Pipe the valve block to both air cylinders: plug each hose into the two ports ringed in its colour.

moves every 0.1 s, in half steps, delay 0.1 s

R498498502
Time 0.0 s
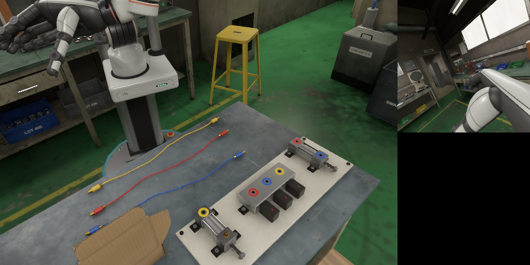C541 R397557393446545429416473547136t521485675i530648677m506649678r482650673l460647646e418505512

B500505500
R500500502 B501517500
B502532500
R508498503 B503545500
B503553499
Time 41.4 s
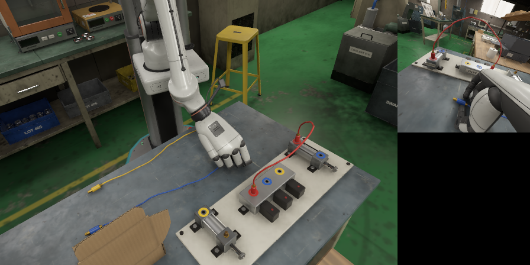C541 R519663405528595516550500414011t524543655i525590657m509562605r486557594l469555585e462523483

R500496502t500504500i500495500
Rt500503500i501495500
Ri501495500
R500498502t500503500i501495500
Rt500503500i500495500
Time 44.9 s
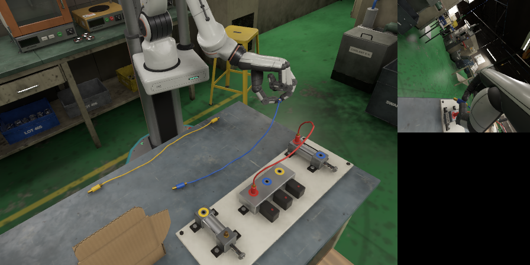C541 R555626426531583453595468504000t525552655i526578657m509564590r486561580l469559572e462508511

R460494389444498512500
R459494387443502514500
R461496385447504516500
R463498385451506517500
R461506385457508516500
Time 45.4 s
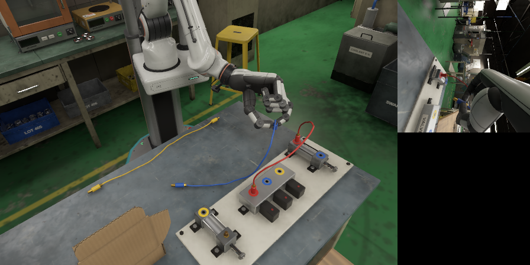C541 R544623393524553418597485519000t525552655i526578657m509564590r486561580l469559572e465514499

R462518391465508515500
R472540419480506509500
R481556451
R489552480
R496538497
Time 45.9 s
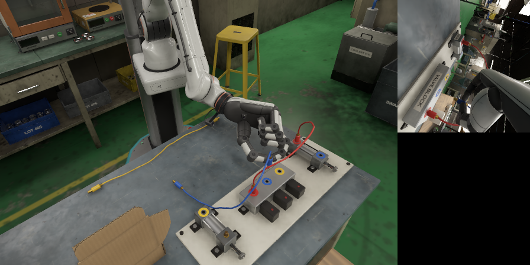C541 R536630367516533407599501517000t525552655i526578657m509564590r486561580l469559572e468525482

R500520502
R500508502
R498502502
hold
hold
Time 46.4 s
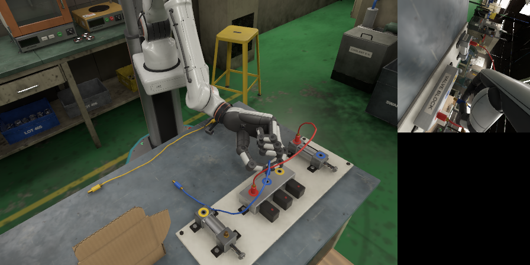C541 R535636367515533407599500516000t525552655i526578657m509564590r486561580l469559572e469528478

hold
R499504504
R499510506498500502500
R499514508496500501500
R499514508
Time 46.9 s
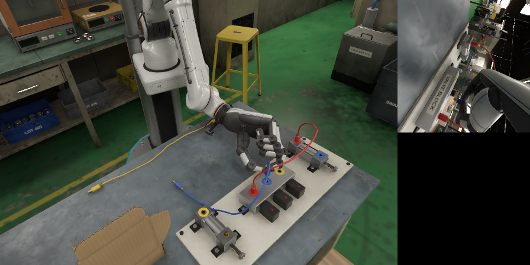C541 R535637367515532407599501516000t525552655i526578657m509564590r486561580l469559572e470529478

R499514506
R499512504
R498508502
R498504500
R500502498
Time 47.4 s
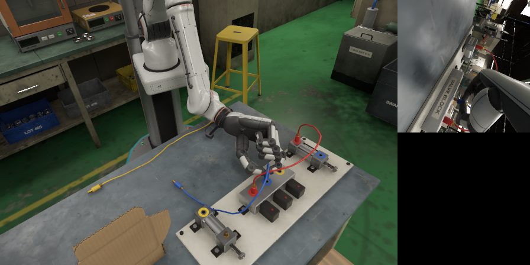C541 R535641368515531406599501516000t525552655i526578657m509564590r486561580l469559572e471531476

R502500498500500502500
R502502498
R502502498
R498502500
R495504503
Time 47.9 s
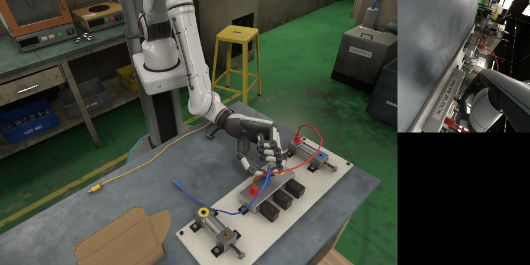C541 R536642367515531406599502516000t525552655i526578657m509564590r486561580l469559572e471532475

R495506505
hold
hold
R495510503501500496500t503528483m500500499r499501499
R495514505501500492500
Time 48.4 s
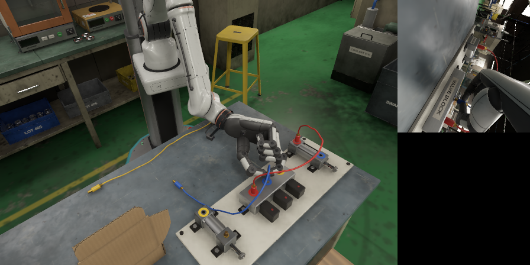C541 R536642367515531406599502516000t525552655i526578657m509564590r486561580l469559572e471532475

R493520505503500492500
R493522505503500492500
R493522503501500492500
R493526503503500492500
R493528503503500492500
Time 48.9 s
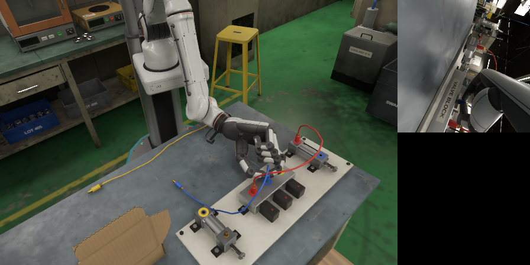C541 R536644368517530406598494517000t522552654i526579657m509564589r485562579l469559572e471535472

R493530503503500492500
R495530503
R495526503
R495524503502502500500
Rt510526485i507472480
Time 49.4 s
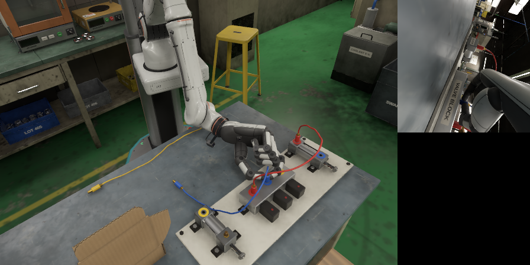C541 R535647368519530407598489517000t518553653i526579658m509564589r485561579l469559572e471537470

hold
hold
hold
R495512503501500504500t509525487i506474482
R497508504501500506500t509521489i505477485
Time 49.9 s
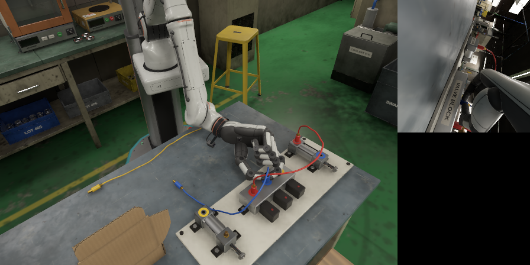C541 R535647368519530406598489516000t518553654i526579658m509564589r485561579l469559572e472537470

R497504504501500508500t508517491i504480487
R497500504499500508500t508515493i504482489
R497498504499500508500t507514493i503484490
R497494504499500508500t506513494i503485491
Rt505512494i502486491
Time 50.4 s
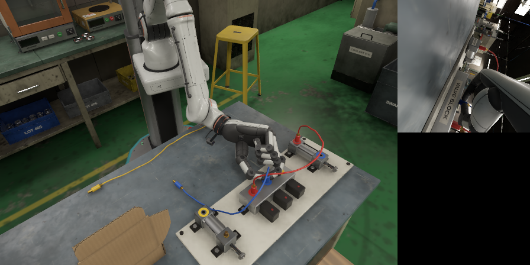C541 R536646368517531406599496517000t521553654i527579658m509564589r485561579l469559572e472535472

R495498503500502502500t503512494i500486491
Ri501487492
Rt503511494
Rt502509496i501490495
R497496504t501503499i501497499
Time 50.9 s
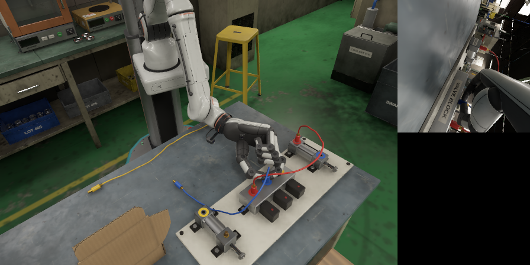C541 R536646368516531406599499516000t522552654i526579658m509564589r485561579l469559572e472534473

Rt501499500i501500500
R497496506i501501500
R497498506t500498500i500502500
R497498506t500497500i500503500
R499498510t500494500i499507499m500499503r500499502l500499502
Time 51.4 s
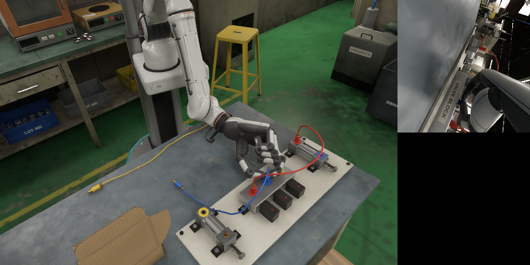C541 R535646369516531406599499516000t522551655i527580658m509564589r485561579l469559572e472534473

R496492524t501492500i498509499m500499508r500500505
R492484537t502495500i498507499m500497510r500499506l501498507
R490468551500498498500m499499510r501495507l501499505
R487452559503496492500m499500508r500497508l502497505
R484434550512490475500l501498504
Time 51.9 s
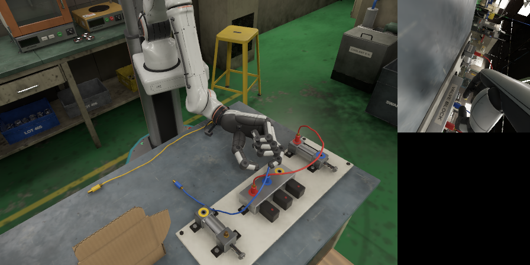C541 R534642376516531406599498517011t524543655i525590657m509561600r486559586l469557578e471529478

R480426537520482459500m500501503r500500503l501499504
R470434524527476456500r500500502
R461444516531472458500r500500502l501500502
R448456510534468463500
R441470503535466469500l500501501
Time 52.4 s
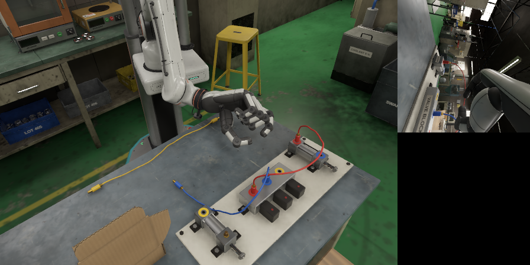C541 R529625387543539419588462528012t524543655i525591657m509562605r486557593l470555583e459522483

R436482496536462477500
R434490492535456485500
R437494490533452499500
R439496489529450510500
R443496489525450522500
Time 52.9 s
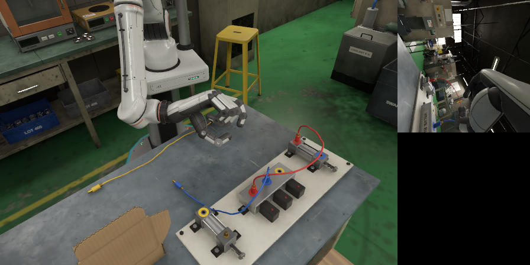C541 R515621388574550456566437540012t524543655i525591657m509562605r486557594l469556584e446532470

R449498490522452532500
R453496491516458541500
R459494492511462548500
R462492494510468554500
R466496495508474556500
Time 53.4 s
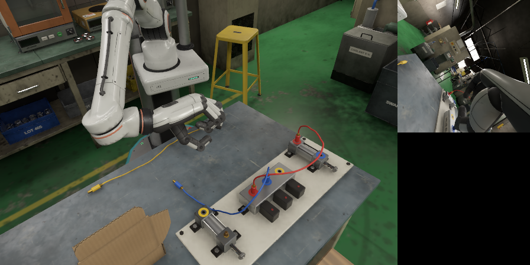C541 R501621388564577499564448557012t524543655i525591657m509562605r486557594l469556584e444545460

R466498497507480558500
R466502497507486560500
R466506499505490561500
R466514499505494561500
R470522499504496551500
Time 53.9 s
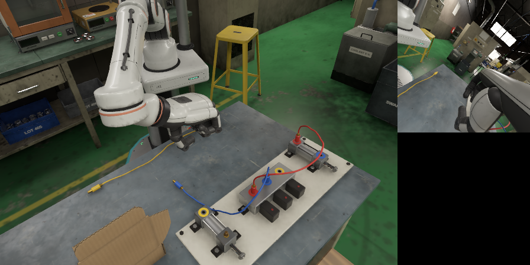C541 R489623388514598514572480566012t524543655i525591657m509562605r486557594l469556584e453554455

R474532500502498539500
R483534504501500522500
R491530505
R495520503
hold
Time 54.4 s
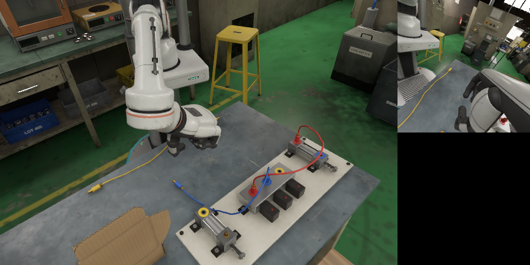C541 R482631388485597517574500567012t524543655i525591657m509562605r486557594l469556584e458560453

hold
hold
hold
B501499500
B509496500
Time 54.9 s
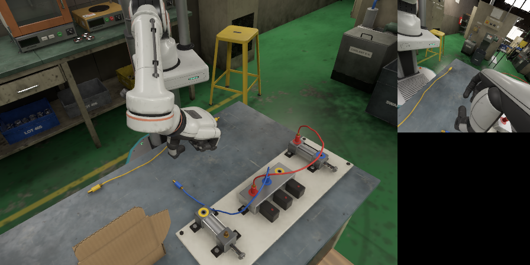C541 R482632388485597517574500567012t524543655i525591657m509562605r486557594l469556584e457559453

B522489500
B535483501
B539481501
B536483501
B523489500
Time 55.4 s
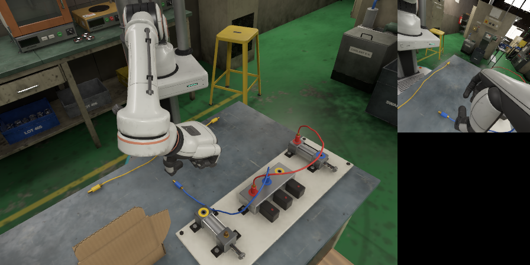C541 R481632371485597517574500568012t524543655i525591657m509562605r486557594l469556584e456560439

hold
hold
hold
hold
hold
